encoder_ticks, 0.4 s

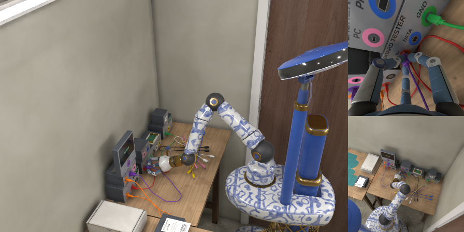R joints 32 52 40 123 18 -57 143, 656 -8 878, 89 -10 -44, -43 6 -90, 13, tips 0 -11 145, 14 5 145, -16 9 145. Torso joints 508. Base. Camera 140 1453 2189, 20 -82 -54, -98 -21 -4
2412,2641,2508,3445,2251,1403,3677,13,0,-11,145,14,5,145,-16,9,145,508,0,0,2048

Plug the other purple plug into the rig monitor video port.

2422,2610,2520,3476,2263,1402,3682,0,0,4,137,-2,-4,135,0,-4,135,508,0,0,2048
